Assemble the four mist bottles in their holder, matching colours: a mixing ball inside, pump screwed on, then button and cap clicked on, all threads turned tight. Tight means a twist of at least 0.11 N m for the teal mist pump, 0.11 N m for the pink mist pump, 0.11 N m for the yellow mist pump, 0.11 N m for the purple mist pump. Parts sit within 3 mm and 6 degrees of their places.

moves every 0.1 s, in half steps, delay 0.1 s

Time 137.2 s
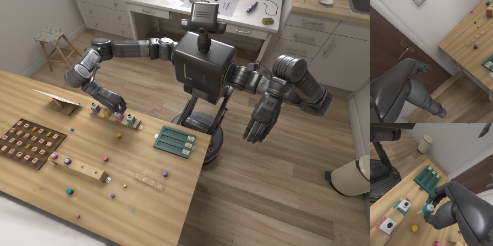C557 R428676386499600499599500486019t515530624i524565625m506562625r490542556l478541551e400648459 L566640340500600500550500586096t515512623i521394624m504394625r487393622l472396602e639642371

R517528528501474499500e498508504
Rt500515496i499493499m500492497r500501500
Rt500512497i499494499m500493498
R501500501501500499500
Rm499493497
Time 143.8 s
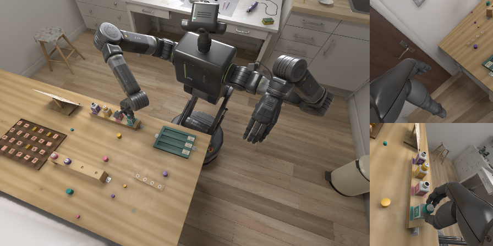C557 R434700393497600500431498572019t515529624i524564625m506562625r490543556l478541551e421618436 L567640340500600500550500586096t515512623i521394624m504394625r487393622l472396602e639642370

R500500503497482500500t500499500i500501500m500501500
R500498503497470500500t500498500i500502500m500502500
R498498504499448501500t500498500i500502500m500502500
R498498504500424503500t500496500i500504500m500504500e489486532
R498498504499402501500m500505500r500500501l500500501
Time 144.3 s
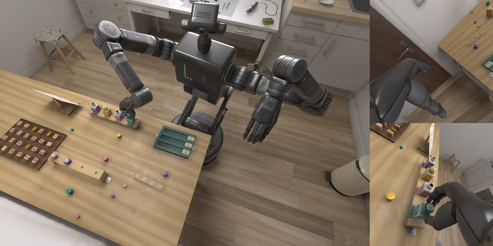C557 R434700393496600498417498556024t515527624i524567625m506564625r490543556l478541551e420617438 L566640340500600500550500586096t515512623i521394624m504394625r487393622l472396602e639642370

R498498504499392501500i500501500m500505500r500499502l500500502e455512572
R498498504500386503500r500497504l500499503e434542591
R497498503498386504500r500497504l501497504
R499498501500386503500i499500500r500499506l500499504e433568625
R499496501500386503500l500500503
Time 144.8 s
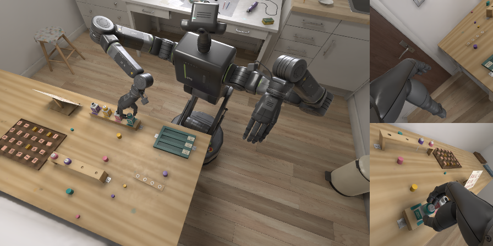C557 R433700393498600495405496468032t515524624i524569625m506570625r490540560l478540554e409622457 L566641340500600500550500586096t515512623i521394624m504394625r487393622l472396602e639642370

R497498503501390504500i500501501r500501503l500500503
R496498501500394503500r500500502l501500502
R497498500501402501500r500500502
R496498498501412501500l501500501
R497500497501416501500
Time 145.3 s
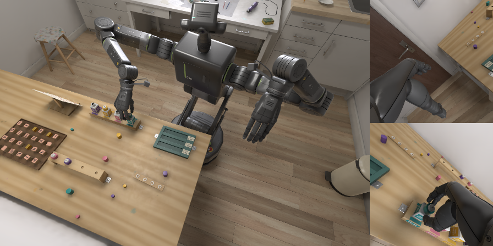C557 R433699393500600496476496403032t515523624i524570626m506570625r490540566l479540559e401638486 L566640341500600500550500586096t515512623i521394624m504394625r487393622l472396602e639642370

R497500497500420500500
R499498499500420500500e494530508
R499496499499422501500e490540493
R500500500500416503500e488542473 Le499500499
R500500500501410501500e490538454
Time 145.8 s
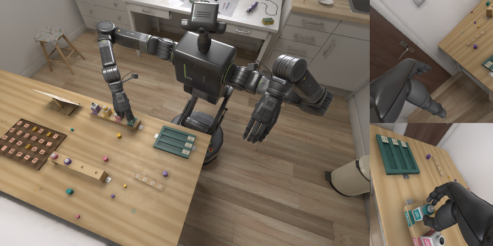C557 R433699393501600497537497407032t515523624i524570626m506570625r490540566l479539559e400645490 L566640341500600500550500586096t515512623i521394624m504394625r487393622l472396602e639642370

R500500500503400503500
R501498499503392503500
R503498497501394501500
R504498499501400501500
R501498501501430501500e505498435
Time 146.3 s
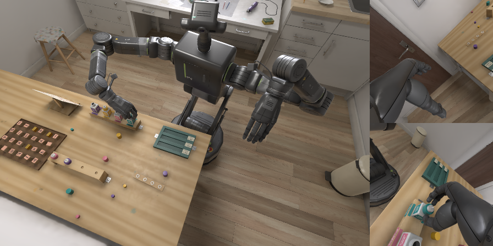C557 R433699392501600500597499474032t515523624i524570626m506570625r490540566l479539559e398651473 L566640340500600500550500586096t515512623i521394624m504394625r487393622l472396602e639642371

R500498503500466503500
hold
R500498503500498500500
hold
hold
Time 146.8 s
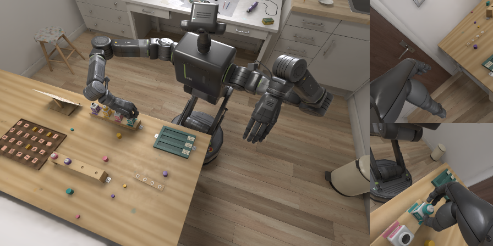C557 R433699393500600500600500497032t515523624i524570626m506570625r490540566l479539559e399650465 L566640341500600500550500586096t515512623i521394624m504394625r487393622l472396602e638642370

R500498503499494501500t500502500i500495500m500497500
R498498504499488501500t500504500i500494500m500495500
R500498503500488500500i500493499m500495500
Rt499503500i500493499m500495500
Rt499499500i500496500m500495500
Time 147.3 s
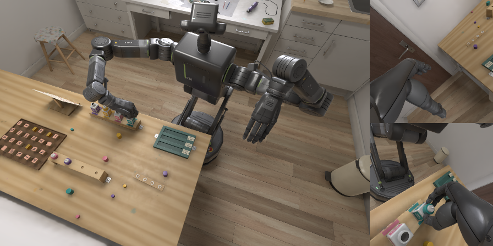C557 R433699393500600500600500504024t515526624i524564625m506565625r490540566l479539559e399651464 L566640340500600500550500586096t515512623i521394624m504394625r487393622l472396602e638642370

R500498503500502500500t500499500i499500500m500495500
R500498503500508500500t500501500i499499500m500499500
R499500501499518501500t501509499i499496499m500498499r500500499
R499500501499542501500t501515497i499493498m500496498r500500497l500500497
R500500503500570500500t501512497e495494565
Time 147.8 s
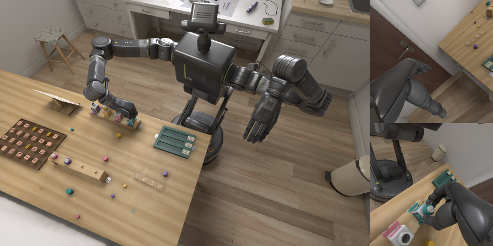C557 R433700393499600500600501495022t515526624i524562626m506563626r490540566l479539559e399651465 L566640340500600500550500586096t515512623i521394624m504394625r487393622l472396602e638642370

R498498504500596500500t502512497i499493498m499494498r500500497
R498498504500610500500t503513497i499493498m499493497r500500497l501501498
R500500503497608500500t503515496i499492498l501501498
R500500500497602500500t503517495i498491497m500492496r500500497l501501498
R500498500497594500500l500500498e505490544
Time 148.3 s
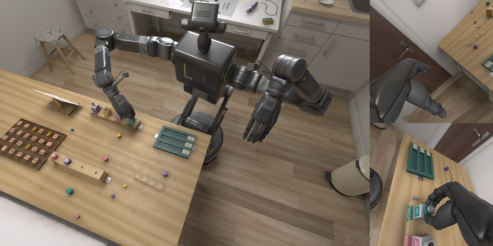C557 R433700393499600500564501423019t514528624i524562625m506562625r490540561l479540555e398650483 L566640341500600500550500586096t515512623i521394624m504394625r487393622l472396602e639642370

R501498501499590499500i498490497r500501497l500500498
R501498501500588500500l500500498
R499500501500588500500
R499498501500592500500t504517495r500501498l500501499
R500498500500594500500
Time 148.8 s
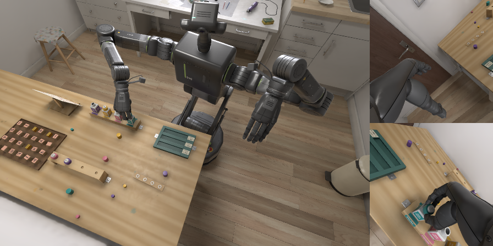C557 R433700393500600500493500400019t514528624i524562625m506562625r490541558l479541552e399648488 L566640341500600500550500586096t515512623i521394624m504394625r487393622l472396602e639642370

R500500500500604500500
R500500500500610500500r499501499l500501499e504464393
R500500500500618500500
R500500500500620500500e525468368
R501500501501622501500e540454373 Le500500500
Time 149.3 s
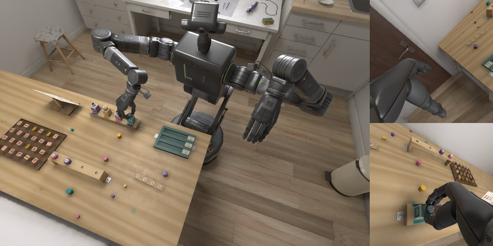C557 R433700393500600499416500445019t514528624i524562626m506562625r490542556l478542551e400642468 L566640341500600500550500586096t515512623i521394624m504394625r487393622l472396602e639642370

R501500501503620500500e557424388
R500498503503622500500e567412405
R500498503501622499500e567428422
R500498503501612499500e555450441
R501498501500594500500e540470458
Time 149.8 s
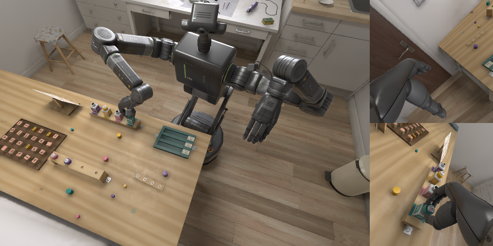C557 R433700393500600500406500534019t515528624i524562626m506562625r490542556l478542551e412626442 L567640340500600500550500586096t515512623i521394624m504394625r487393622l472396602e639642370

R500498503500558500500
hold
hold
R500498503500500500500
hold
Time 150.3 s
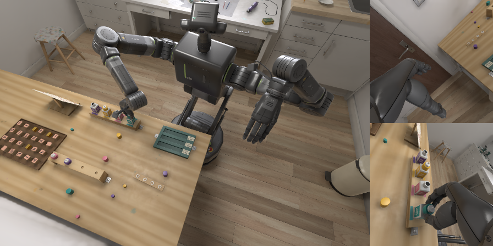C557 R433700393500600500430500572019t515528624i524562626m506562625r490542556l478542551e417623437 L566640340500600500550500586096t515512623i521394624m504394625r487393622l472396602e639642370

hold
R500498503500498500500t502510498i499494498m500496499
R500498503500494500500t500501500i500499500m500499500
R499498501499484499500t500499500i500501500m500501500
R499498501499472499500t500499500i500502500m500502500
R500500503500450500500t500499500i500502500
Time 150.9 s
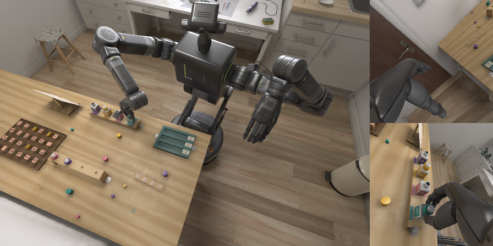C557 R433700393499600500429499570021t514527624i524562626m506563625r490542556l478542551e417622437 L567640340500600500550500586096t515512623i521394624m504394625r487393622l472396602e639642370

R500498503500428500500t500498500i500502500m500503500
R500498503500406500500t500495500i499507500m500506500r500498502l500499501e483486546
R497498503500392500500t500497500r500498506l501497503
R498498504500386500500t501499500i499504500r500500505l501498506
R500498503500384500500r500500503l500499503e455516599
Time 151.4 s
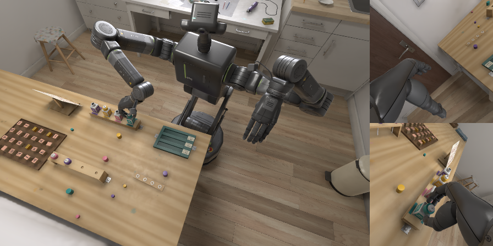C557 R433700393500600500401500510033t514522624i524570626m506569625r490541558l478541552e413621446 L567641340500600500550500586096t515512623i521394624m504394625r487393622l472396602e639642370

R500498503500384500500r500500502l500500502e447544614
R499498501500386500500r500500502l500500502
R499498501499390499500r500500502
R499498501499394499500r500500502
R499500501499402499500r500500502l501500502e486546594
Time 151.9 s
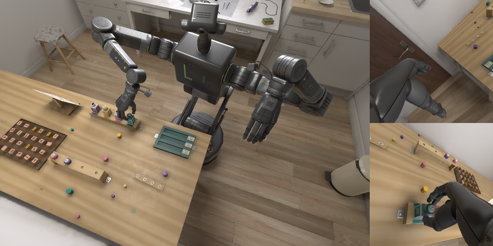C557 R433700393500600501437500422033t515523624i523571626m506570625r490541563l478540557e402631473 L566640340500600500550500586096t515512623i521394624m504394625r487393622l472396602e639642370

R497500500500412500500r500500502
R497498500500416500500
R499500501500418500500r500499501l500499501
R497498500499420499500e492540515
R497498500499418499500e489550497
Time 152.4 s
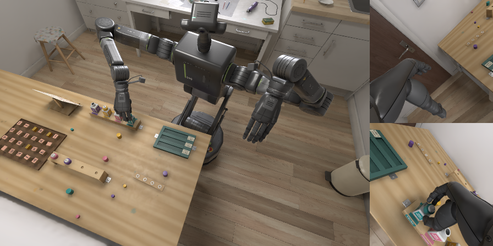C557 R433700393499600501510501400033t515523624i523571626m506570625r490541566l479539559e400640488 L566640341500600500550500586096t515512623i521394624m504394625r487393622l472396602e639642370

R499500501500414500500e488550478 Le500500500
R500500500500408500500e490542460
R500498500500402500500
R501498501499394499500
R503498500499394499500
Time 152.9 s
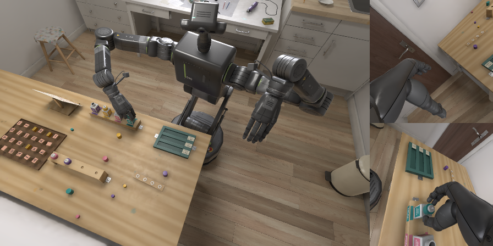C557 R433700393500600501569501428033t515523624i523571626m506570625r490540566l478539560e398650482 L566640341500600500550500586096t515512623i521394624m504394625r487393622l472396602e639642370

R503498500500402500500
R500498500500430500500
R501498501500466500500
R500500503
hold
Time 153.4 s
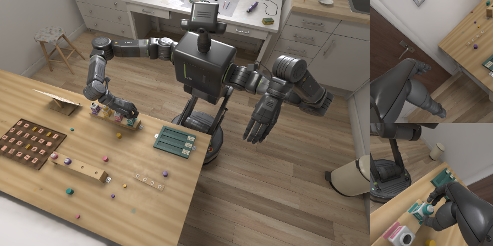C557 R433700393500600500600500496033t515523624i523571626m506570625r490540566l478539560e398652466 L566641340500600500550500586096t515512623i521394624m504394625r487393622l472396602e639642370

R500500503500500500500
hold
hold
R499498501499492501500t500504500i500495500m500497500
R499498501499486501500t500505500i500493500m500495500
R499498501500488500500t500505500i500493500m500495500
